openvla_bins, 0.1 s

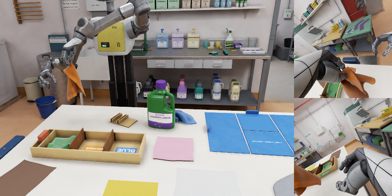R -645 -100 1641, 75 57 -33, -59 34 -74, 31, tips 15 27 134, 25 74 135, 6 75 135, -11 75 132. L -457 -219 1470, 3 92 40, 85 -24 47, 3, tips 20 -56 132, 26 -74 136, 6 -76 134, -11 -71 131. Base. Camera 746, -4 -92 -40

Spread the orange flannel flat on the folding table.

128 128 128 128 128 128 77 128 128 128 128 128 128 128 128 128 128 128 128 128 128 128 128 128 128 0 128 129 128 128 128 128 128 128 128 128 128 128 128 128 128
